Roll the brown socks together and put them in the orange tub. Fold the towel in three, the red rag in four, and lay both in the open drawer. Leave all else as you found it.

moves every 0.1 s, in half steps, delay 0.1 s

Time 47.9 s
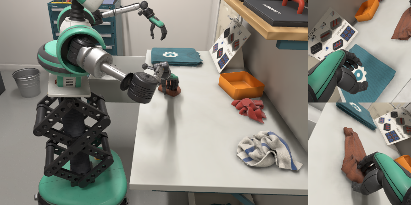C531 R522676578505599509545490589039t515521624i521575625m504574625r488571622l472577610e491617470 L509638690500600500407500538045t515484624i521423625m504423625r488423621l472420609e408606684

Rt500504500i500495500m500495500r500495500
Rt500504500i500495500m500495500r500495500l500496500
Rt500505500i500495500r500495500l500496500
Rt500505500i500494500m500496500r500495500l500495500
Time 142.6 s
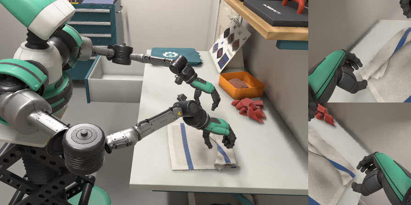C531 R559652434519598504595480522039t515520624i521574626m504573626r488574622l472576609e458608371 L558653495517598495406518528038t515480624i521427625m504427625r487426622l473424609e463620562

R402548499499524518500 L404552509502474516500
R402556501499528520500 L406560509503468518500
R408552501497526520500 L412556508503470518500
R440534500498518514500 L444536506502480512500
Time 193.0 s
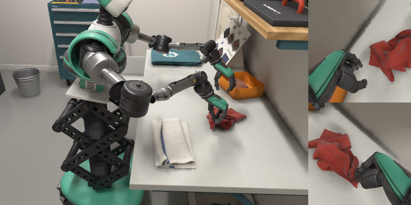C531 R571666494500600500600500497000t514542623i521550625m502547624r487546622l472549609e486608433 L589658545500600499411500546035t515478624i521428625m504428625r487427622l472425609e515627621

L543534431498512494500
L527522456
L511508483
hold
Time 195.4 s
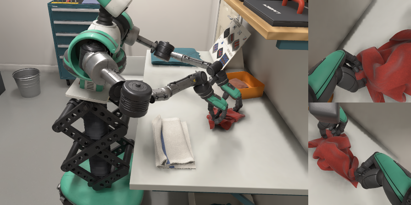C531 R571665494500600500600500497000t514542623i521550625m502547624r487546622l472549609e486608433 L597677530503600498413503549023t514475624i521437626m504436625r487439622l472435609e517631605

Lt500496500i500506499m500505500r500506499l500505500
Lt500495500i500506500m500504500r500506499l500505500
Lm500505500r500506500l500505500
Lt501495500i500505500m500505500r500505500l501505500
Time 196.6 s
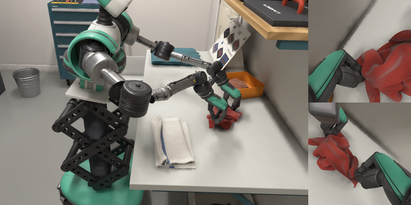C531 R571665494500600500600500497000t514542623i521550625m502547624r487546622l472549609e486608433 L597677530503600498413503549000t514465625i521451625m504451625r487453621l472451609e516631605

hold
L498498504
R502498502 L497478508m501513493
R500494502 L495458510t508459476
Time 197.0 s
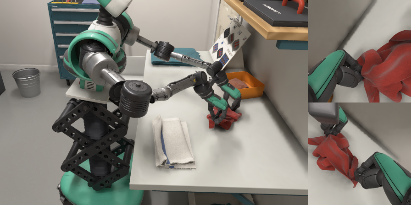C531 R571666494500600500600500497000t514542623i521550625m502547624r487546622l472549609e486608433 L596677530503600498413503549000t513461624i522452625m504451625r487453621l472451609e516631605

R498490504 L491446511
R496484504500496500500 L483446517
R497478508500490500500 L476450530
R495470512500484500500 L469454542
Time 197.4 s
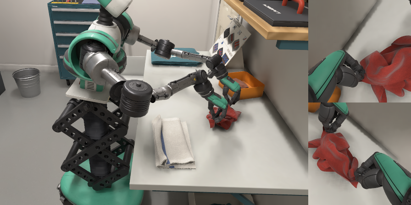C531 R571664494500600500600500498000t514542623i521550625m502547624r487546622l472549609e486607433 L595668533503600498413503548000t513460623i522451625m505450626r487453621l472451609e517629610

R493466515500480500500 L461456549502500504500
R493462515500478500500 L458454553e490488561
R491462517500478500500 L456456553e486486561
R491462517500478500500i497475487 L458456553500500504500
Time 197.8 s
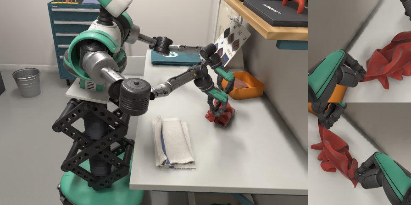C531 R570658497500600500600500509000t514542623i521550625m502547624r487546622l472549609e486605432 L588660541502600499413502548000t513460623i522451625m505450626r487453621l472451609e515628621

R493460517502480500500 L458454553
R493470513502484500500 L465466543502500504500
L482482521
hold
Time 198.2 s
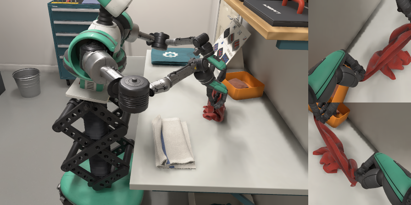C531 R568650500500600500597500525000t513542623i521549625m502547624r487546622l472549609e485603432 L579650553501600499412501548000t513460623i522451625m505450626r487453621l472451609e512626632

hold
hold
hold
hold
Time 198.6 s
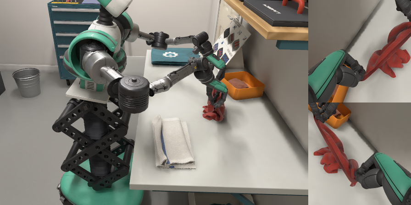C531 R568649500500600500597500525000t513542623i521549625m502547624r487546622l472549609e485602432 L578650553500600500412500548000t513460623i522451625m505450626r487453621l472451609e512625633

L500500502
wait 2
L500498502
hold
R500492500500498500500 L498492502
R498464504500494500500 L489464509
R499432510498488500500 L479432516500502500500
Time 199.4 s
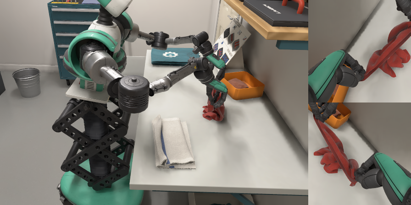C531 R568649501500600500597500526000t513542623i521549625m502547624r487546622l472549609e485602432 L578649553500600500413500548000t513460623i522451625m505450626r487453621l472451609e512625633

R495414516498486500500e510466505 L473412520
R495410518500486500500 L471410520500504500500
R493412519500488500500 L474410524500504500500
R491412521500488500500 L478410526500504500500e503458516
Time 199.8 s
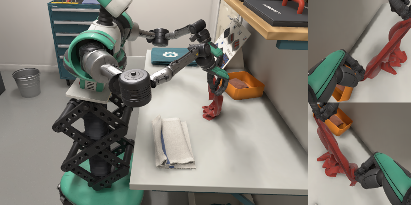C531 R567634503500600500594500534000t513542623i521549625m502547624r487546622l472549609e487597433 L573634557500600500413500550000t513460623i522451625m505450626r487453621l472451609e512620636

R488412525500490500500 L480412528500506502500
R484412527500492500500 L480412530500508502500
R482414527500492500500 L480414532500508500500
R484420527500492500500 L482418531500508500500
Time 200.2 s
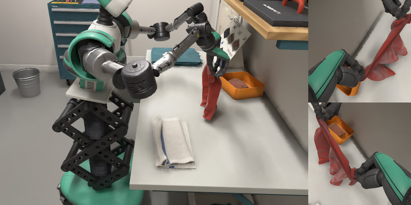C531 R565615508500600500592500540000t513542623i521549625m502547624r487546622l472549609e490591435 L569616562500600499415500553000t513460623i522451625m505450626r487453621l472451609e513612638

R489448517 L489446521
L497478510
hold
hold
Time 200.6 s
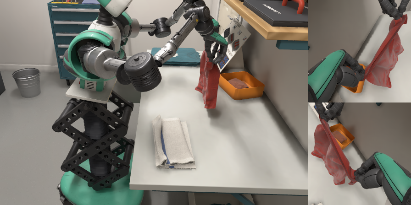C531 R563604512500600500590500543000t513542623i521549625m502547624r487546622l472549609e492587438 L566604567500600499417500556000t513460623i522451625m505450626r487453621l472451609e514607639

hold
hold
hold
hold
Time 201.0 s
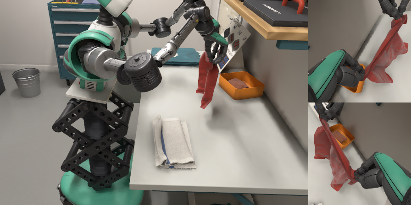C531 R563604512500600500590500543000t513542623i521549625m502547624r487546622l472549609e492587438 L567604567500600499417500556000t513460623i522451625m505450626r487453621l472451609e514607639

hold
hold
hold
hold
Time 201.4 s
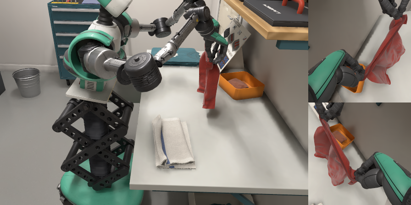C531 R563604512500600500590500543000t513542623i521549625m502547624r487546622l472549609e492587438 L567604567500600499417500556000t513460623i522451625m505450626r487453621l472451609e514607639

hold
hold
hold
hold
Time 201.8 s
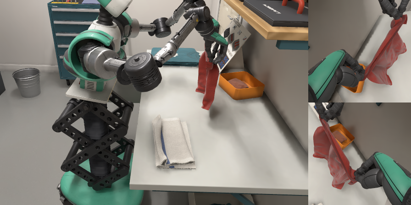C531 R563604512500600500590500543000t513542623i521549625m502547624r487546622l472549609e492587438 L567604567500600499417500556000t513460623i522451625m505450626r487453621l472451609e514607639

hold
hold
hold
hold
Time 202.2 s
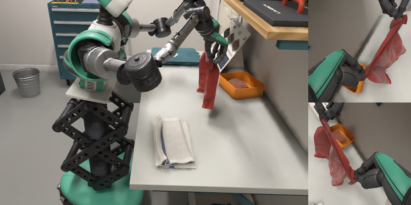C531 R563604512500600500590500543000t513542623i521549625m502547624r487546622l472549609e492587438 L567604567500600499417500556000t513460623i522451625m505450626r487453621l472451609e514607639

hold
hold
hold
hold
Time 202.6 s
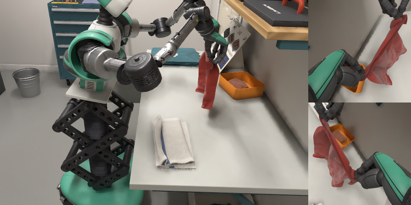C531 R563604512500600500590500543000t513542623i521549625m502547624r487546622l472549609e492587438 L567604567500600499417500556000t513460623i522451625m505450626r487453621l472451609e514607639

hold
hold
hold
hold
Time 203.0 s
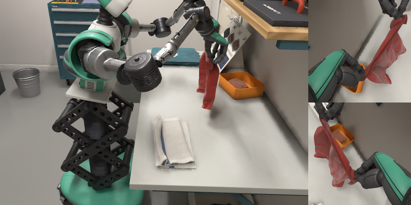C531 R563604512500600500590500543000t513542623i521549625m502547624r487546622l472549609e492587438 L567604567500600499417500556000t513460623i522451625m505450626r487453621l472451609e514607639

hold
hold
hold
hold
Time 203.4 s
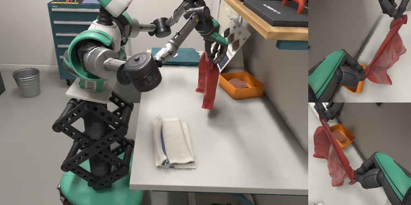C531 R563604512500600500590500543000t513542623i521549625m502547624r487546622l472549609e492587438 L567604567500600499417500556000t513460623i522451625m505450626r487453621l472451609e514607639

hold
B498500500
B489501502
B474502505
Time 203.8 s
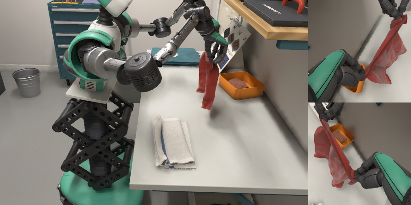C531 R563604512500600500590500543000t513542623i521549625m502547624r487546622l472549609e492587438 L567605567500600499417500556000t513460623i522451625m505450626r487453621l472451609e513607639

B458504508
B447505509
B442506510
B444506510
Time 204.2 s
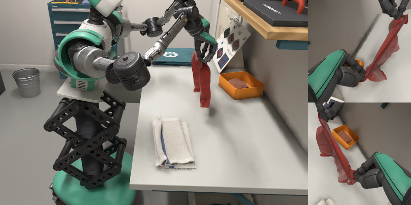C531 R549605517500600501589500545000t513542623i521549625m502547624r487546622l472549609e479587442 L552605571499600499416500555000t513460623i522451625m505450626r487453621l472451609e497607643

B452505509
B465504506
B481502503
R510506496
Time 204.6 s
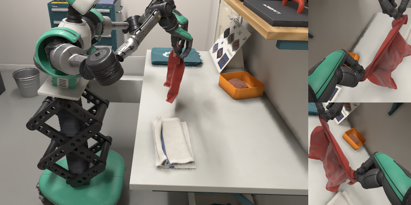C531 R529604523501600500588499547000t513542623i521549625m502547624r487546622l472549609e462587446 L531604578500600499415501553000t513460623i522451625m505450626r487453621l472451609e474607648

hold
hold
hold
hold
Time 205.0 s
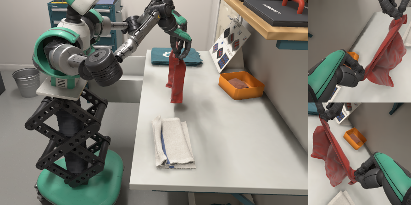C531 R529605524500600500588500547000t513542623i521549625m502547624r487546622l472549609e461587446 L530605578499600499415500552000t513460623i522451625m505450626r487453621l472451609e473607648

hold
hold
L504502500
hold
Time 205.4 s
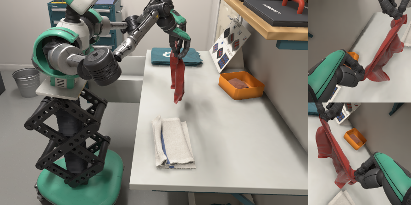C531 R527604524500600500588499547000t513542623i521549625m502547624r487546622l472549609e461587447 L529604578500600499415500552000t513460623i522451625m505450626r487453621l472451609e473607648

hold
R498498500 L498498500
hold
hold
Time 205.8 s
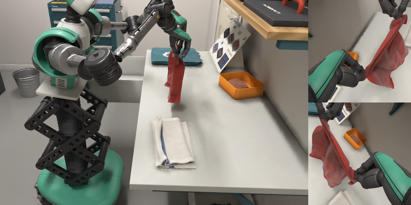C531 R528604524500600500588500547000t513542623i521549625m502547624r487546622l472549609e461587447 L529604578500600499415500552000t513460623i522451625m505450626r487453621l472451609e473607648

hold
R464518497 L464516499
R430532496 L432530498
R428544496 L428542498
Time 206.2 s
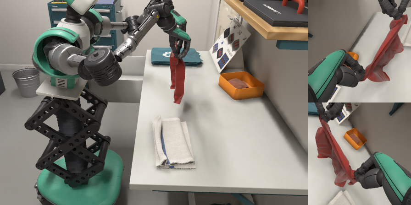C531 R526605524500600500588500547000t513542623i521549625m502547624r487546622l472549609e460587446 L527605578500600499415500552000t513460623i522451625m505450626r487453621l472451609e472608649

R452548495 L452544499
R492556496 L492554500
R528560497 L528560499
R556562496 L558564498
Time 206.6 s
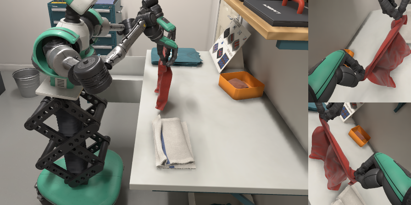C531 R515614523501600500588499547000t513542623i521549625m502547624r487546622l472549609e454591440 L517614578500600499415501552000t513460623i522451625m505450626r487453621l472451609e467614655

R572564496e522518517 L574562498502500500500
R580562496e529516525 L580560500
R584558498e531518527 L584556500
R586554498 L586554500
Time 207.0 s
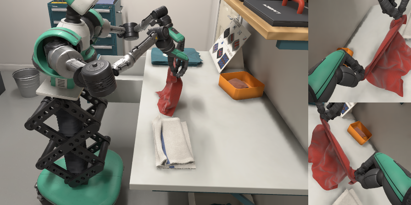C531 R527625523500600500588500547000t513542623i521549625m502547624r487546622l472549609e458595443 L528625577499600500415499552000t513460623i522451625m505450626r487453621l472451609e468618652

R588552496 L588552500
R590548495 L590548499
R592546495 L592546497
R592546495 L592544497
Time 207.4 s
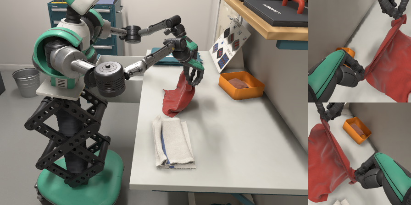C531 R547637523500600500588500547000t513542623i521549625m502547624r487546622l472549609e466599451 L548637577499600500415499552000t513460623i522451625m505450626r487453621l472451609e472620644

R592546495500500498500e538514559 L592542499
R592546495e538512567 L592544499
R586542496 L584542500
R556528496 L554528500
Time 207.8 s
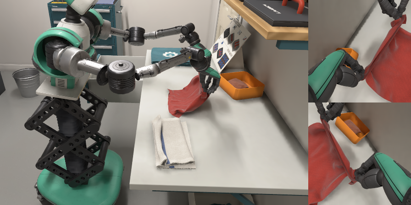C531 R565646522499600500588501548000t513542623i521549625m502547624r487546622l472549609e474603463 L567646576499600500415499552000t513460623i522451625m505450626r487453621l472451609e478619632

R522512497 L522510501
hold
hold
hold
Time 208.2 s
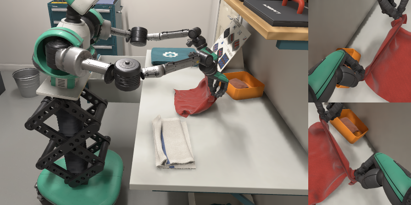C531 R572649522499600500588500547000t513542623i521549625m502547624r487546622l472549609e477604470 L574649576499600499415500552000t513460623i522451625m505450626r487453621l472451609e480617627

hold
hold
hold
R472504499500512500500 L474504503502488500500
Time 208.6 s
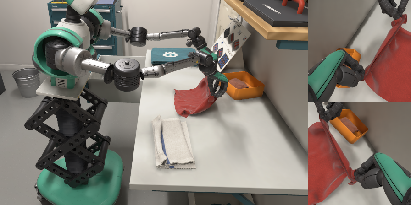C531 R572649522500600500588500547000t513542623i521549625m502547624r487546622l472549609e477604470 L574649576500600500415500552000t513460623i522451625m505450626r487453621l472451609e480618627

R446508502498524502500 L448508505502478502500
R428514502496528506500 L430514506502476506500e473522553
R426516502494524512500 L428514506504478512500
R426522502495520518500 L428522504506480516500
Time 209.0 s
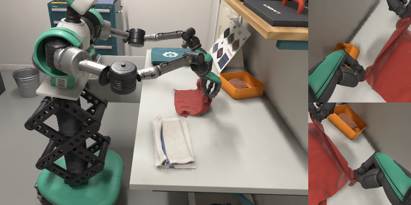C531 R564651522499600499593501535000t513542623i521549625m502547624r487546622l472549609e473604463 L565651577499600501409498542000t513460623i522451625m505450626r487453621l472451609e477621634

R426528502495518520500 L428528504507482520500
R430532500495518520500e492498484 L430534502507482520500
R434536500495516520500e494496488 L434536502507482520500
R440536500495514520500e496504494 L440538504507486520500
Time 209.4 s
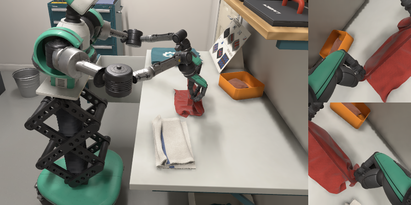C531 R550655523488599498596512524000t513542623i521549625m502547624r487546622l472549609e470604458 L552655578488599503406488531000t513460623i522451625m505450626r487453621l472451609e473624639

R444536502497512518500 L446536504505488518500
R450538501497512518500 L450538503505490518500
R456536499496510516500 L458534503504490516500
R474522499498506510500 L474522503502494510500
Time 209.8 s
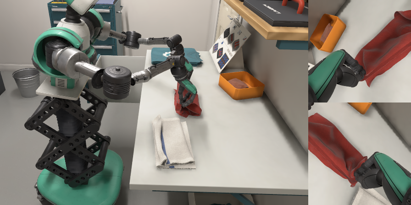C531 R536664523474596497596526512000t514543623i521549625m502547624r487546622l472549609e469606456 L538664578474596505406473519000t513459623i522451625m505450626r487453621l472451609e470628641

hold
hold
R500498500
R500500500 L500500500
R506508500500500496500 L506508500500500494500
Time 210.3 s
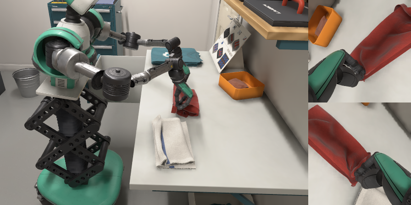C531 R533667523469595497595531510000t514543623i521549625m502547624r487546622l472549609e469607456 L535667578470595505406469517000t513459623i522451625m505450626r487453621l472451609e469629641

R512520498502500490500 L510518502498500488500
R512524498501500482500 L512524502497500482500
R510524498501500476500 L510524502497500478500
R508524498503500470500 L508524502495500472500
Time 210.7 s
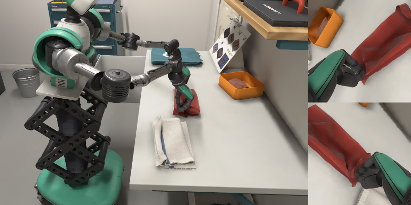C531 R535670523476597498596524510000t514542623i521549625m502547624r487546622l472549609e468608455 L537670578476597504404476517000t513459623i522451625m505450626r487453621l472451609e468631643

R506522498503500468500 L506522502495500468500
R502514500501500478500 L504514502497500478500
hold
hold
